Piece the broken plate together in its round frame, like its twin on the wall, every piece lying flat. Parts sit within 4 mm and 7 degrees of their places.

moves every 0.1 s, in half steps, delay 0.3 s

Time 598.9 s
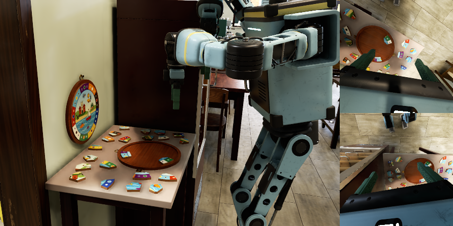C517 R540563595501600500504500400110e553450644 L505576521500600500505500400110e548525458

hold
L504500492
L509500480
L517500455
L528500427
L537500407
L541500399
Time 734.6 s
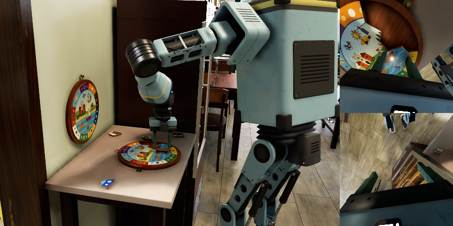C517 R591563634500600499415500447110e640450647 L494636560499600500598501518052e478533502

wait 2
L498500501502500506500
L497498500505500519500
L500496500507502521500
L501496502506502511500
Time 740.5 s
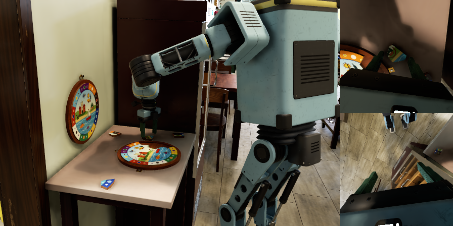C517 R591563634500600499415500447110e640450647 L477639599500600499567500575067e477549531

L500504500500500500486
hold
L500500500
hold
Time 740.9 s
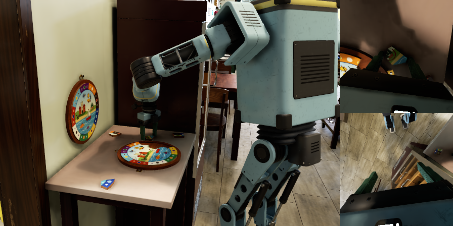C517 R591563634500600499415500447110e640450647 L477641599500600500567500575067e478550532

hold
hold
L500498500
L500488500
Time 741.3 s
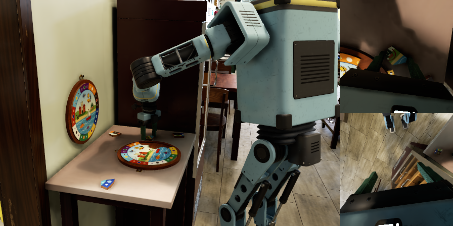C517 R591563634500600499415500447110e640450647 L477641599500600500567500575055e478550532

L500476497
L503470487500506500500
L507470474500514500500
L515480449500526500500
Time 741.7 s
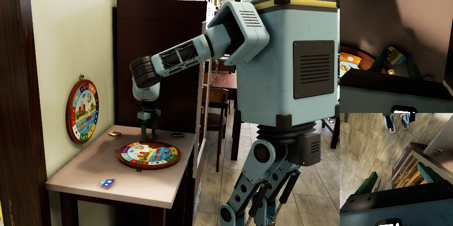C517 R591563634500600499415500447110e640450647 L477639599500600499566501575055e478549532

L523492424500538500500
L529498409500542500500
L530500411500540500500
L526504422500538500500
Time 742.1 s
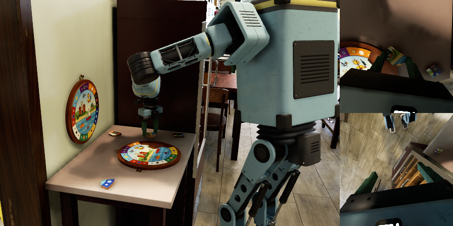C517 R591563634500600499415500447110e640450647 L479634591499600500577501564055e476544525

L519508441500532500500
L511508463499522498500
L508508481499512498500
hold
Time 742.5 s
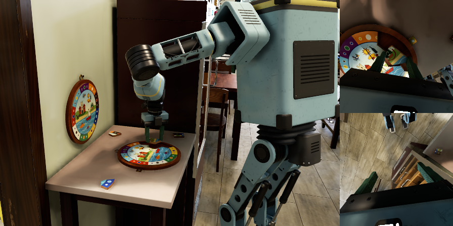C517 R591563634500600499415500447110e640450647 L485634572499600500592501538055e477537510

hold
L500500500500500500500
hold
hold
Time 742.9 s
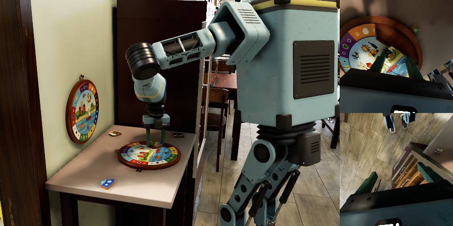C517 R591563634500600499415500447110e640450647 L487636569500600500595501530055e477536507

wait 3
L500502500
L500504500
L499506498
L499508498
L502508499
L502506499
L502502496
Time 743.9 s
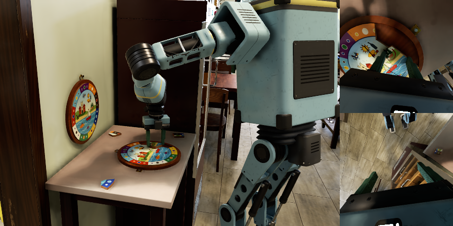C517 R591563634500600499415500447110e640450647 L486637568500600500595501530055e477536507

L501500494
L500500497
hold
hold
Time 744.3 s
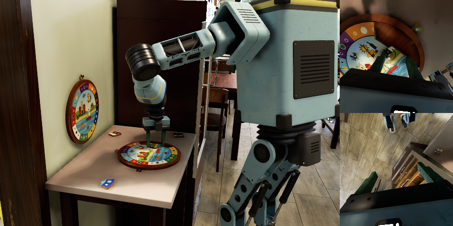C517 R591563634500600499415500447110e640450647 L487638568500600500595501530055e477537507

L500500500500502500506
hold
L500500500500500500500
hold
L500480500
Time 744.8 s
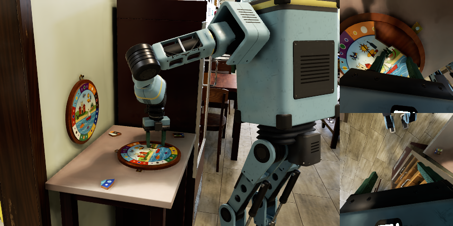C517 R591563634500600499415500447110e640450647 L487638568500600500595501530061e477537507

L500444500
L499428498
L500440497
L500464500
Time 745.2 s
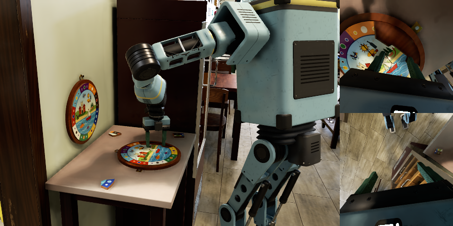C517 R591563634500600499415500447110e640450647 L487635568500600500595501530061e477534505

hold
L500498500
hold
L500500500
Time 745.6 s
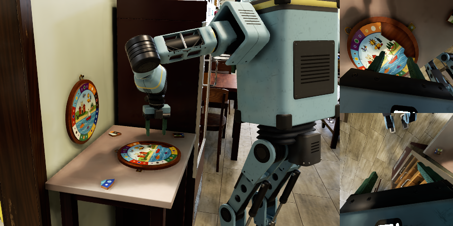C517 R591563634500600499415500447110e640450647 L487623567500600500595501530061e477529502

hold
L503502503500496500500
L506504508502492499500
L510504515500488497500e494502515
L514504520500482497500e492504522
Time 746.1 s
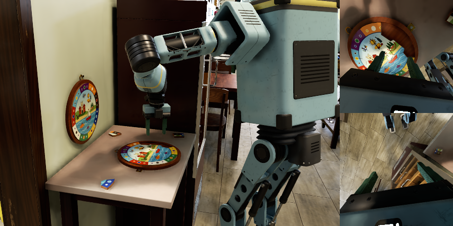C517 R591563634500600499415500447110e640450647 L487623568500600500595500530061e477529502

L519506526502476496500e493510524
L524508529501472494500e493514526
L525506537502468496500e493512532
L528508537501464494500e494512536
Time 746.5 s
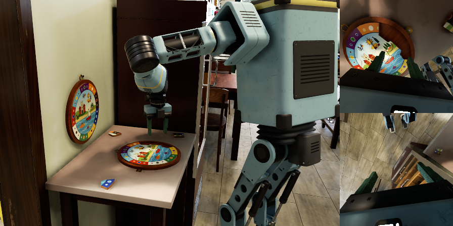C517 R591563634500600500415500447110e640450647 L489624571501600500592499539061e476530505

L530506540501462494500e493512542
L532506541499460496500e491510546
L529504541497458497500e491508549
L527500542497456497500e492504550
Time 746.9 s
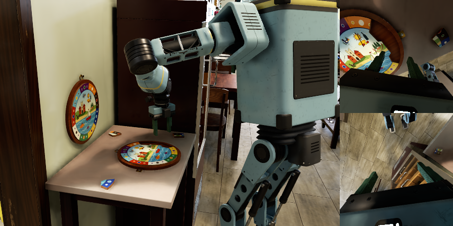C517 R591563634500600500415500447110e640450647 L494626578505600502580495560061e475533512

L527500540497456497500e495500551
L526500538496458498500e495498553
L522498536496458501500e496494552
L520498533496458501500e496492552
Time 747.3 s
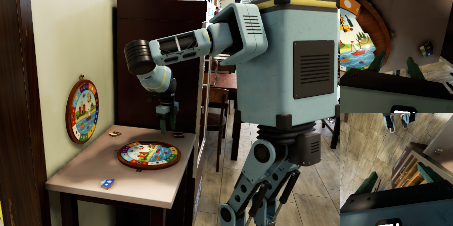C517 R591563634500600499415500447110e640450647 L501627587507600502556494582061e473535523

L514494533497460503500e498488548
L512498527497464503500e500488547
L509494526498466504500e502484543
L507496521495468504500e502486540
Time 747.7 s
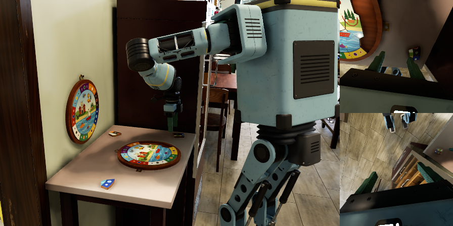C517 R591562634500600500415500447110e640450647 L506626595506600502527496596061e473533535

L502496519498472504500e502488534
L503496516498478504500e502488527
L502496512500484503500e502490522
L501496507500488503500e501492514
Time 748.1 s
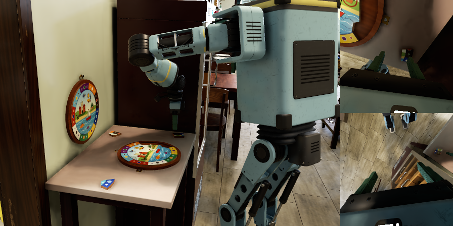C517 R591563634500600500415500447110e640450647 L508625601503600501501499600061e473530544

L501500504498492501500
L500498503
hold
hold
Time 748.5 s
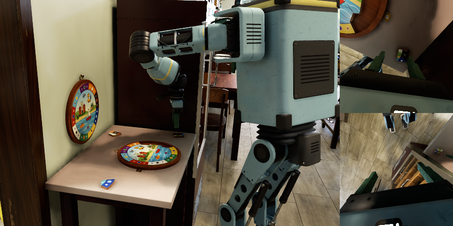C517 R591563634500600499415500447110e639450647 L509625603500600500487500599061e473528549

L500502503500488500505
L502506506500472500500
L505512509500450500500
L507516512500430500500e506518511
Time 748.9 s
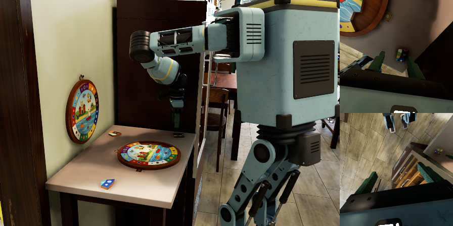C517 R591563634500600499415500447110e640450647 L509625604500600500484500599061e473528549

L508518516500420500500e507520515
L508520519500420500500
L508520516500422500500
L508518516501422502500
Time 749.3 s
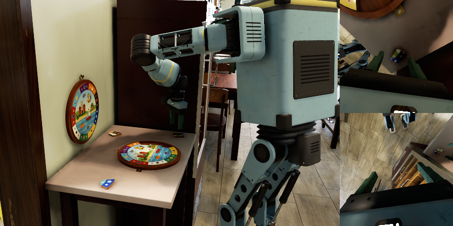C517 R591563634500600499415500447110e640450647 L510628606500600500444500583066e474531551

L510516518501420502500
L508512516500422500500e509520511
L507512515500428500500e508516509
L505514512500436500500e508518506
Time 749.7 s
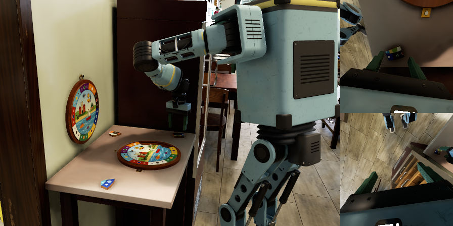C517 R591563634500600500415500447110e640450647 L512632610499600500404499529066e477539554

L504514505500458500500
L503508503502478499500
L501504502502490499500
hold
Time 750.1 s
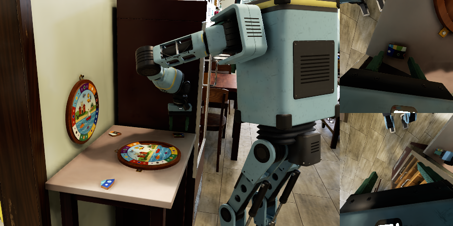C517 R591563634500600499415500447110e640450647 L513635613499600500401499483066e479543555

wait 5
L500506500
L500514500498500501500
L500518500
L500518500
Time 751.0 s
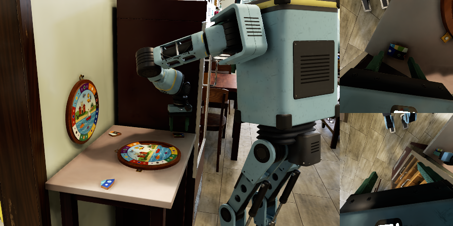C517 R591563634500600499415500447110e640450647 L513636613500600501402500479066e479544555

L500516500
L500512500
L500508500
hold
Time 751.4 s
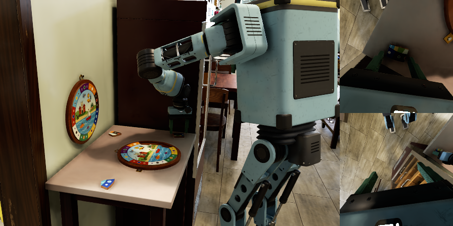C517 R591563634500600499415500447110e640450647 L513639613499600500402499479066e480545556

hold
L500500500500500500486
hold
hold
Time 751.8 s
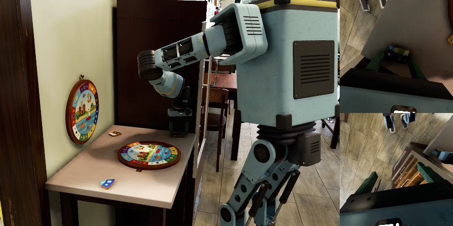C517 R591563634500600499415500447110e640450647 L513641613499600500402499479066e480546556

hold
L500498500
L500488500
L499478498
L492470491500502500500
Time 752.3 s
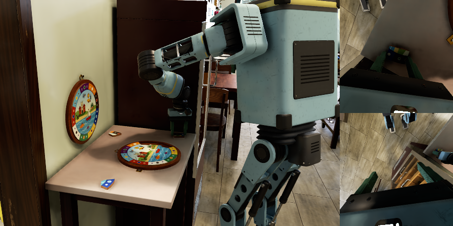C517 R591563634500600499415500447110e640450647 L513641613499600500402499479054e480546556

L484468477500506500500
L467480457500512500500
L454492437500516500500e478470438
L445498426499518498500
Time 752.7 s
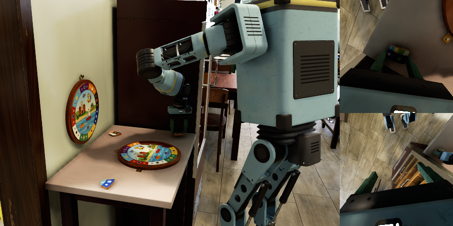C517 R591563634500600499415500447110e640450647 L513637612499600500402499480054e479544555

L444498422499518498500
L442500421500516500500
L444502422500516500500
L454506434500516500500
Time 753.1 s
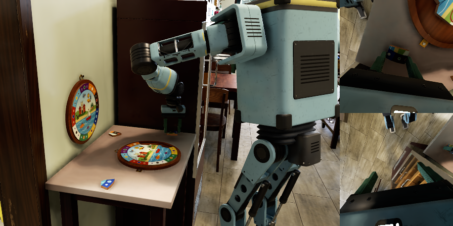C517 R591563634500600499415500447110e640450647 L502634598500600500400500492054e473537537

L464508450500514500500
L476508471498508501500
L487506485498504501500
hold
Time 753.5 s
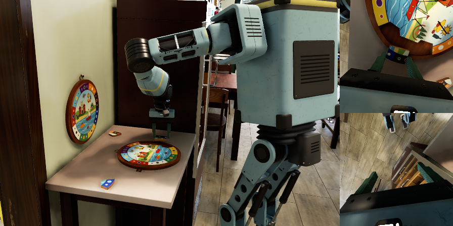C517 R591563634500600499415500447110e640450647 L491634583500600500400500503054e473533525

L499500498
L500500500
hold
hold
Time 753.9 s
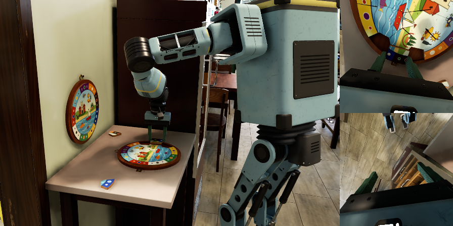C517 R591563634500600499415500447110e640450647 L488635579499600499400499508054e473532521

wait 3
L500502503
L501506504
L501508502502502499500
L499508498
L498506494500500500500
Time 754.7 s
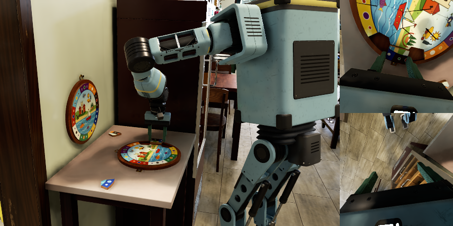C517 R591563634500600499415500447110e640450647 L488636579499600499400499508054e473533522

L499504496
L500506497
L500506500
L500506500
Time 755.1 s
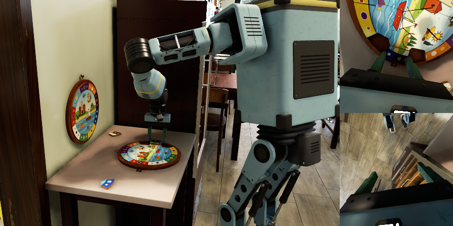C517 R591563634500600499415500447110e640450647 L488638579500600500400500508054e473533521

Le499496508
L501502502
hold
hold
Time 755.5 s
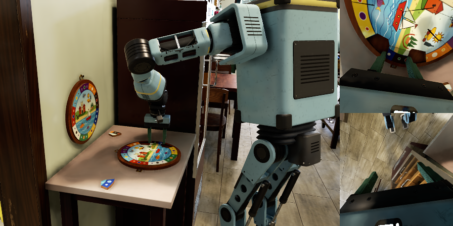C517 R591563634500600499415500447110e640450647 L488639578500600500400500508054e473533522

L499500498
hold
hold
L500500500500500500506
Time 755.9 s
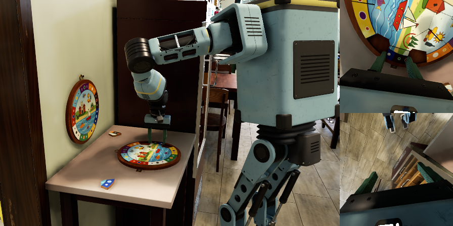C517 R591563634500600499415500447110e639450647 L488639579500600500400500508054e473533523

hold
hold
hold
L500494500
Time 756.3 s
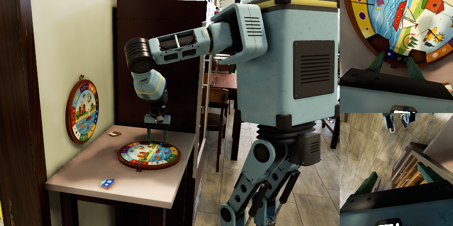C517 R591563634500600499415500447110e639450647 L488639579500600500400500508060e473533523

L500482500
L498474494500500500492
L492472481
L481480458500502500500
L470490432500504500500
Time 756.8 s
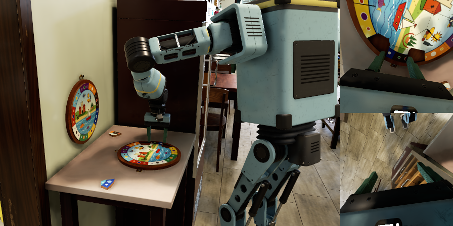C517 R591563634500600499415500447110e639450647 L488636579500600500400500508059e473532522

L460498411500504500500
L457500403500504500500
L456502399
L456502399500504500500
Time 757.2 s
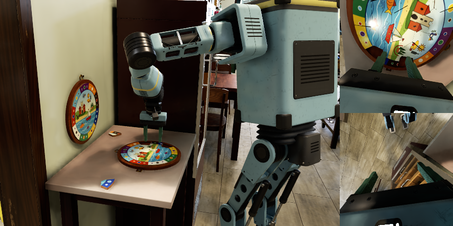C517 R591563634500600499415500447110e639450647 L481633564500600500401500511052e475527507

L455500398
L456500399500504500500
L456500399500504500500
L456500399498504501500
